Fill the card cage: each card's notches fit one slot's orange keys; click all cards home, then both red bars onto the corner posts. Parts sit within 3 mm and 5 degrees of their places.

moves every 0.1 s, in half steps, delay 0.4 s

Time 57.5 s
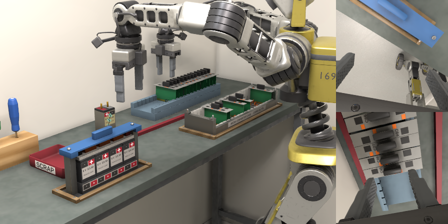C519 R498639775500600500577500437050e570581780 L474607611500600500535500594110e531552567

R500508500
hold
R500500500500500500460
R500500500500500500460
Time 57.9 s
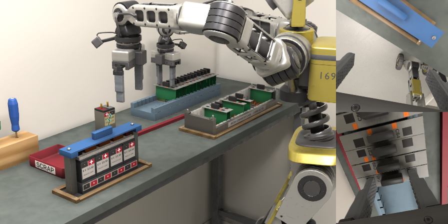C519 R498647774500600500577500437050e570585780 L474607611500600500535500594110e531552567

R500500500500500500460
hold
R500496500
R501474498
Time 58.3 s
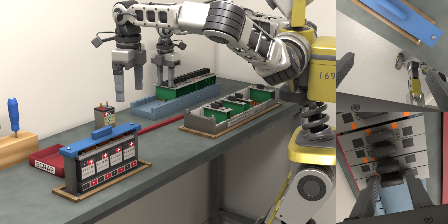C519 R498647774500600500577500437031e570586780 L474607611500600500535500594110e531552567

R504448498
R516426487
R532418473
R547426457
R557444442501500498500e535470516
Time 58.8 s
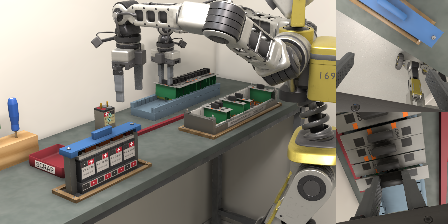C519 R498644774500600500577500437031e570585780 L474608611500600500535500594110e531552567

R556468424e525474509
R549486410502500497500
R543498404
R539502404
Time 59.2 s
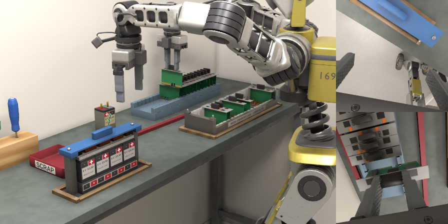C519 R506628767500600500577501437031e575578782 L474607611500600500535500594110e531552567

R537506402502500497500
R537506402
R535506401502500497500
R537504402
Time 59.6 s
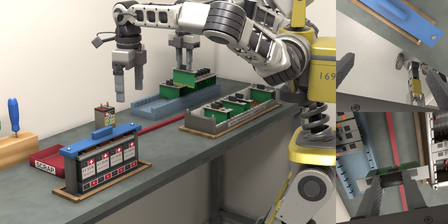C519 R516625749501600502577501437031e578574783 L474607611500600500535500594110e531552568

R534506408e462482466
R533510416
R526518434
R519526453
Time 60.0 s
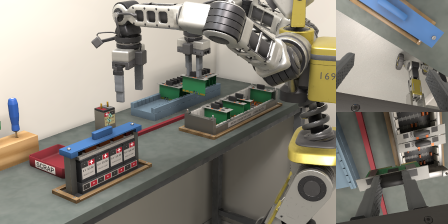C519 R524626728503600504577501437031e572572779 L474607611500600500535500594110e531552568

R509528475
R504522491
R499512497
hold
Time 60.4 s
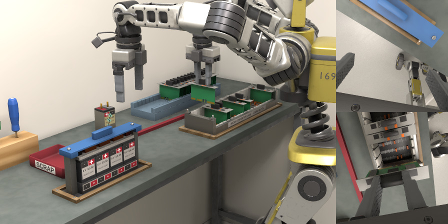C519 R530629711503600504577500437031e565569772 L474607611500600500535500594110e531552567

hold
hold
R501518503
R501534503499500502500
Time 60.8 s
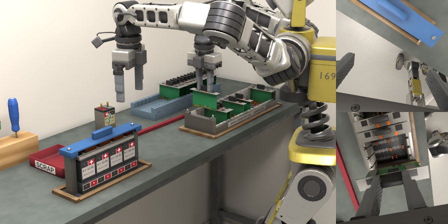C519 R531633709503600504577500436031e562571771 L474607611500600500535500594110e531552567

R502536501
R500530500
R499530502502500501500
R496534502
R496536502
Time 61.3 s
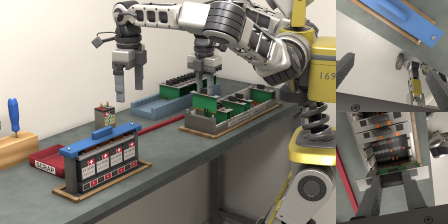C519 R531637709503600504577500436031e562573771 L474607611500600500535500594110e531552567

R499536502
R500536500
R501534498
R501532498
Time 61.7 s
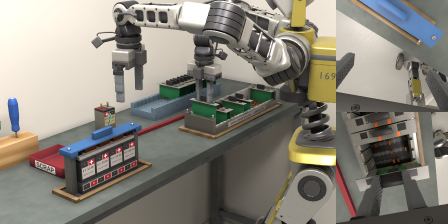C519 R531644710502600504577501436031e561577771 L474607611500600500535500594110e531552567

R500528500
R500526500
R501532498
R503534499
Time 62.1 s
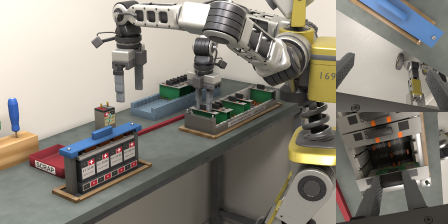C519 R531651710502600504577501436031e560581771 L474607611500600500535500594110e531552567

R503532499
R503524499498500499500
R503514499
R503506499e502494501
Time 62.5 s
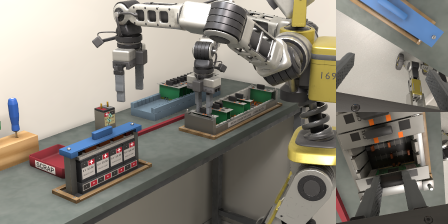C519 R531653710502600505577501436031e560582771 L474607611500600500535500594110e531552567

R503498499
hold
hold
hold
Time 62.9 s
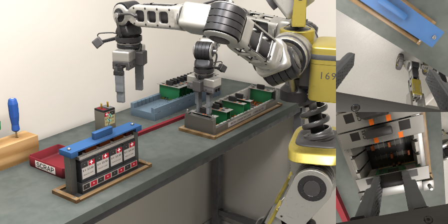C519 R531653710501600504577502436031e560582771 L474608611500600500535500594110e531552567

hold
R503496499
hold
hold
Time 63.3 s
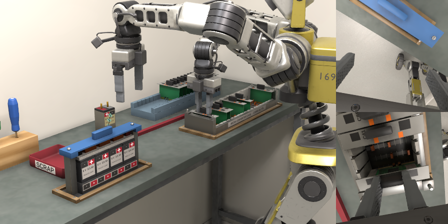C519 R531653710501600504577501436031e560581771 L474607611500600500535500594110e531552568

R503496499498500499519
hold
R500496500
hold
R499482502
R499452502
R492432519
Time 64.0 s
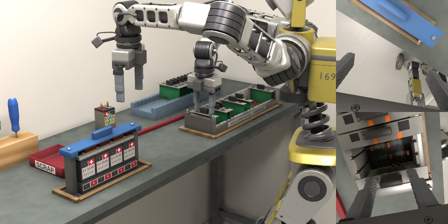C519 R531653710502600504577501436050e560581771 L474607611500600500535500594110e531552568

R482430546
R470446571
R463472590499500502500
R458492597
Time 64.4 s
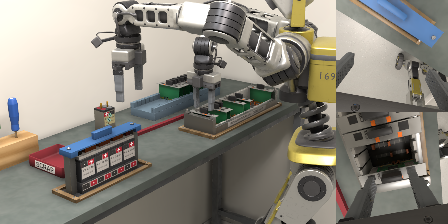C519 R531648710502600503577501436050e561579771 L474607611500600500535500594110e531552568

R458500601499500502500
R458500601
R458498601497500501500
R459498600
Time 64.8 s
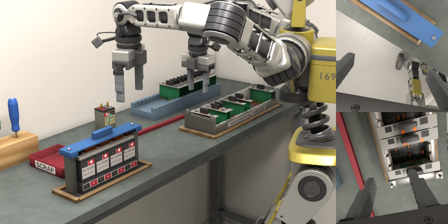C519 R525637723501600503577501437050e569575778 L474607611500600500535500594110e531552567

R459500600e510502507
R457500599
R458498594501500503500
R464500584
